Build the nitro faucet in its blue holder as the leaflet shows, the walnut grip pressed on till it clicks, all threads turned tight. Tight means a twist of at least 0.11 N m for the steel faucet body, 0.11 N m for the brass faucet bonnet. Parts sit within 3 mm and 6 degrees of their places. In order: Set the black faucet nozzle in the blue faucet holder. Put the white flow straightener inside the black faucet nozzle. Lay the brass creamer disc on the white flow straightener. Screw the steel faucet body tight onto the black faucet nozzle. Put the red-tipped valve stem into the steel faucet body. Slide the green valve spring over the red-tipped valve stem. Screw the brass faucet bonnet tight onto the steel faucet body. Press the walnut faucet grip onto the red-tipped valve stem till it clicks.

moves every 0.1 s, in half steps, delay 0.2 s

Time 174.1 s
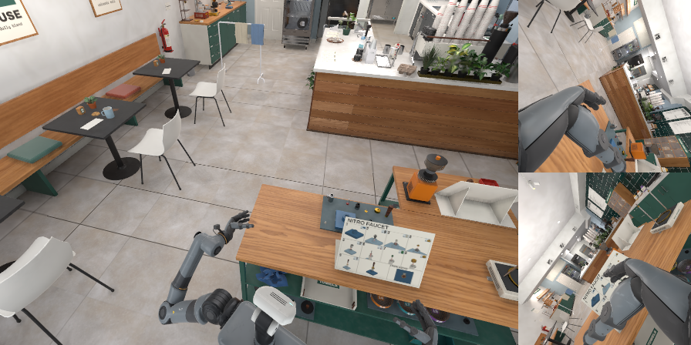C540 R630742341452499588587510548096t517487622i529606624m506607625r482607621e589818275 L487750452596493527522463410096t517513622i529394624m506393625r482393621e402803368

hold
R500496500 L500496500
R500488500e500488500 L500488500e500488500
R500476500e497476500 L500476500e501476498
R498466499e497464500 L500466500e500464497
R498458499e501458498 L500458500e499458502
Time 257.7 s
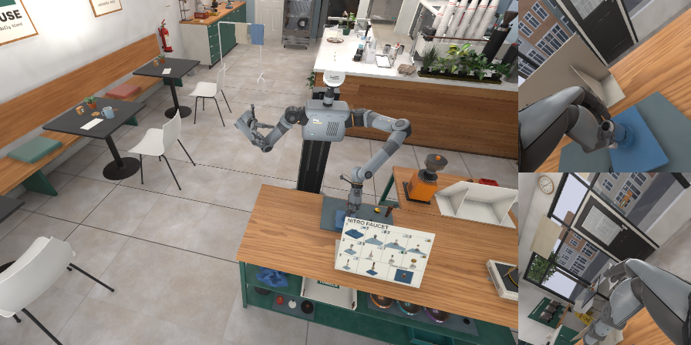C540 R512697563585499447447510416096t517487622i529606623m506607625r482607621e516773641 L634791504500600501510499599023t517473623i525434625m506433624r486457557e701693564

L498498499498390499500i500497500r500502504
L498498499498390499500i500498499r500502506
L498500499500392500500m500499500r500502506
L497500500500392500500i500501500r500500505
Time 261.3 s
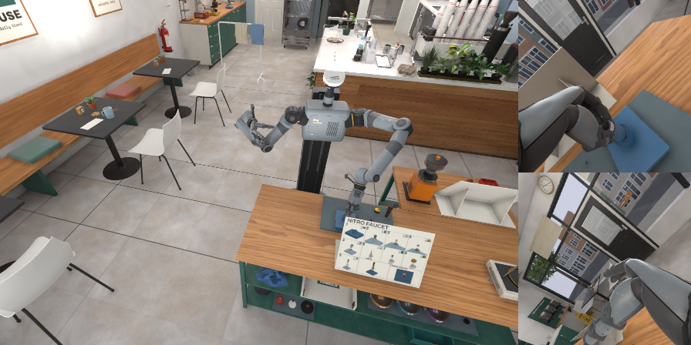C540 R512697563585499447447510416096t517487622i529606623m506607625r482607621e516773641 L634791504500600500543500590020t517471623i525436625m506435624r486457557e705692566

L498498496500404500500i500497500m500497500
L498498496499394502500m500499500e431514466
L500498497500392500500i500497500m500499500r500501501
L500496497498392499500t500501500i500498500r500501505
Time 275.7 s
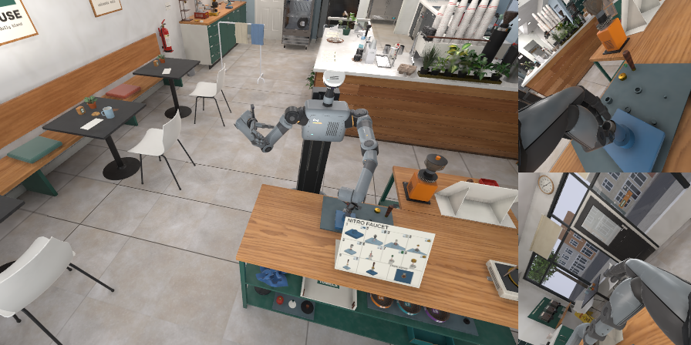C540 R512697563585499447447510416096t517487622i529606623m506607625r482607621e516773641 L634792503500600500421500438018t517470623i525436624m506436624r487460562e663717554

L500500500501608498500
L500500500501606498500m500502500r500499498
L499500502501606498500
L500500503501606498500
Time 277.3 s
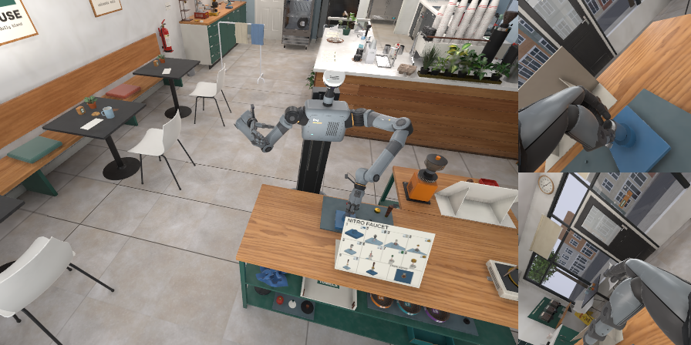C540 R512697563585499447447510416096t517487622i529606623m506607625r482607621e516773641 L634792504500600500544500590018t519470623i525434625m506437624r486457556e704691566

L497502498502416501500t500503500i500498500m500497500
L498498496500402500500t500503500i500497500m500497500
L501498496498394499500i500498500
L500498497497390500500r500501503
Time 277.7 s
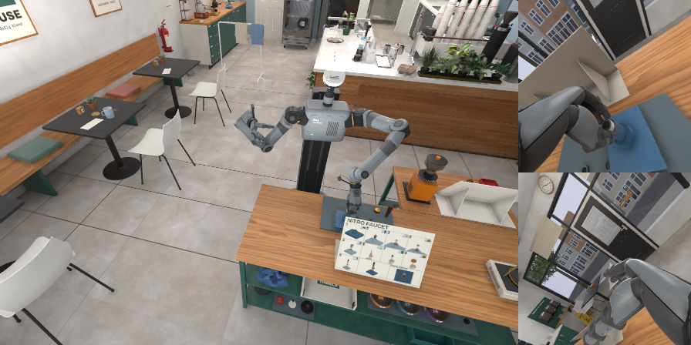C540 R512697563585499447447510416096t517487622i529606623m506607625r482607621e516773641 L634792504500600501496499600024t518473623i525432625m506433624r487458556e700692563

L497498498499390502500t500501500m500499500r500501505
L498498499500390500500t499501500r500501505
L498500499500388500500r500501506
L499500502500390500500t499501500r500500505
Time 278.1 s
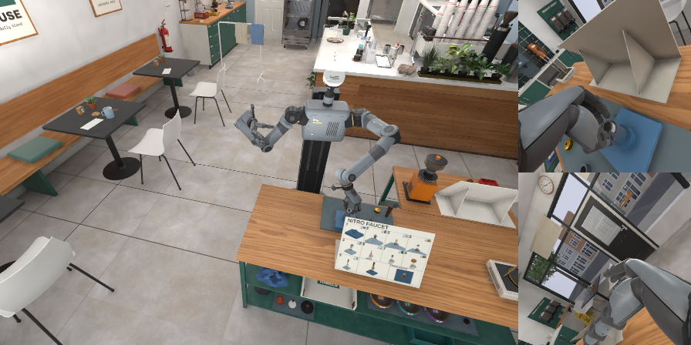C540 R512697563585499447447510416096t517487622i529606623m506607625r482607621e516773641 L634792503499600500425499566027t518475623i526431625m506431624r487459560e686697557

L499500502500392500500r500500504
L500500500500394500500
L502502501499394502500t500496500i500504500m500504500
L503502500499394502500i500505500
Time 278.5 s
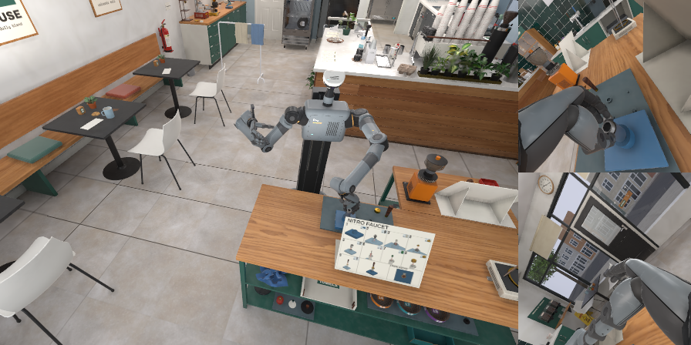C540 R512697563585499447447510416096t517487622i529606623m506607625r482607621e516773641 L634791503500600500401500488028t517475623i526431625m506431624r487460566e671708553

L503500500500412500500t500496500i500505500m500504500
L503500500500456500500t500497500i500505500m500504500
Lt500501500i500501500m500499500
Lt501497499i500501499m500500499r500500499
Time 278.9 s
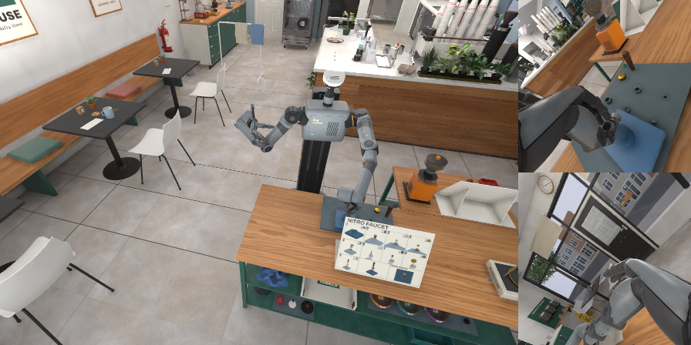C540 R512697563585499447447510416096t517487622i529606623m506607625r482607621e516773641 L634792503500600500432500427020t517472623i525436625m506435624r487460566e661719554

Lt501493498i500502499m500502499r500500497
hold
Li500503499r500500497
L500500500500514500500i500504499r500500497
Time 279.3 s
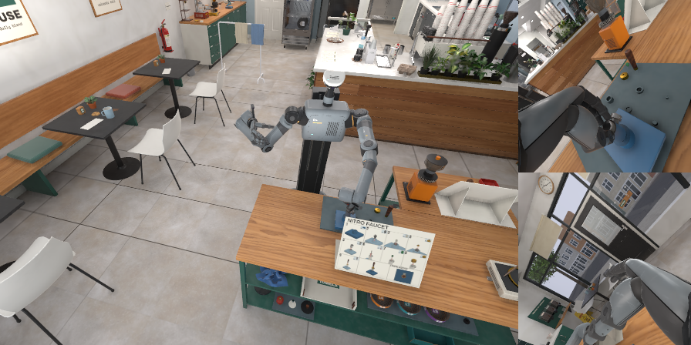C540 R512697563585499447447510416096t517487622i529606623m506607625r482607621e516773641 L634792503500600500432500426018t517471623i525436624m506436624r487460564e661720554

L500500500500548500500r500500497
L500500500500562500500t500497500i500502500m500501500r500500499
L500500500500536500500t499500500i500501500m500499500r500500502
L499500502500516500500t499501500i500499500
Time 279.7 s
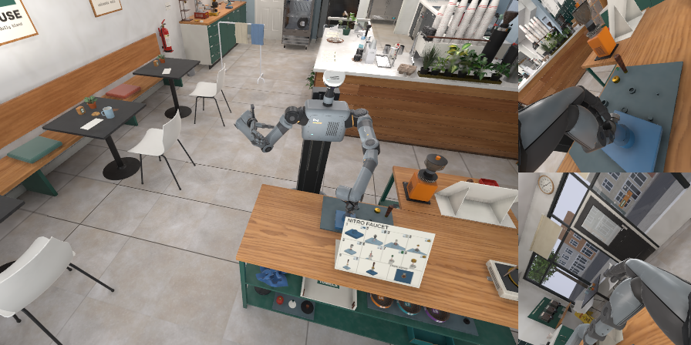C540 R512697563585499447447510416096t517487622i529606623m506607625r482607621e516773641 L634792503500600500417500444018t518471623i525436624m506437624r487460561e663717554

L500502500501522498500t499502500i500498500m500498500
L500502500500528500500t499502500i500497500m500497500
L499500502500518500500t499502500i500497500m500497500
Lt500507500i501492500m500492500r500500501
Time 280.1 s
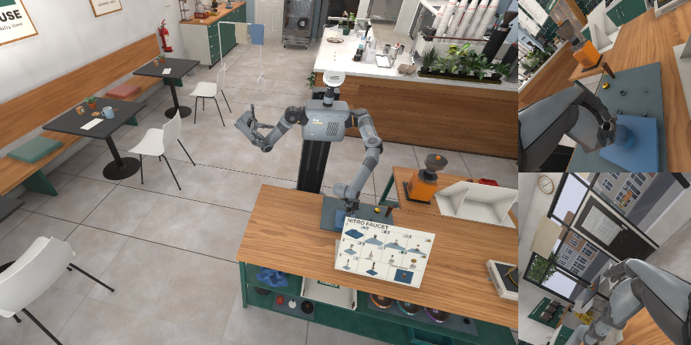C540 R512697563585499447447510416096t517487622i529606623m506607625r482607621e516773641 L634792503500600500408500461021t517473623i525435625m506435624r487460563e665714553

Lt500508500i501491500m500492501r500500502
Lt500507500m500493501r500500503
hold
hold
